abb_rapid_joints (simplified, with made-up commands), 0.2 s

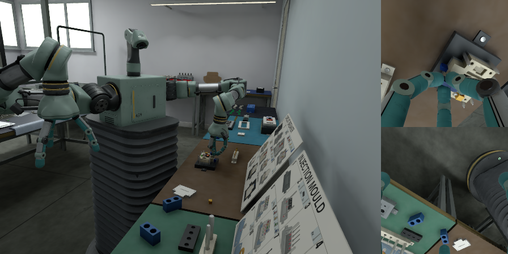R joints 155 86 -126 114 -136 150 29, 314 -478 240, 0 0 -100, -49 87 0, 142, tips 0 -82 147, 71 41 147, -71 41 147. L joints 97 41 -101 123 -116 101 -49, 386 175 70, -10 3 -99, -14 -99 -2, 4, tips 0 10 147, 8 -5 146, -9 -6 147. Torso joints 316. Base. Camera 957 -755 485, -59 76 -26, 78 62 4
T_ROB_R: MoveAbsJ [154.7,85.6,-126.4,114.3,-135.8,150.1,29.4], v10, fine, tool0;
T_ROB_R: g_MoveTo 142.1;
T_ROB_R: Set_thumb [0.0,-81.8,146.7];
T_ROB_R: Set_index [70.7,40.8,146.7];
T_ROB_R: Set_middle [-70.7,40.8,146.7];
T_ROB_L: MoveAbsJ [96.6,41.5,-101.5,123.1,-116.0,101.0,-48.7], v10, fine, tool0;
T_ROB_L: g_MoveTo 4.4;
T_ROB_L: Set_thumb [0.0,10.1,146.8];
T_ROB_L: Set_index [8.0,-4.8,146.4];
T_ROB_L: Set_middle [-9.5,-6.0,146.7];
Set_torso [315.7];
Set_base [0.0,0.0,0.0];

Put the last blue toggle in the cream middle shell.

T_ROB_L: MoveAbsJ [96.0,41.4,-101.6,122.9,-116.5,100.4,-48.3], v30, fine, tool0;
T_ROB_L: g_MoveTo 0.0;
T_ROB_L: Set_thumb [0.0,5.6,144.8];
T_ROB_L: Set_index [4.5,-3.2,144.7];
T_ROB_L: Set_middle [-5.1,-1.4,143.8];
Set_base [-0.1,0.0,0.0];
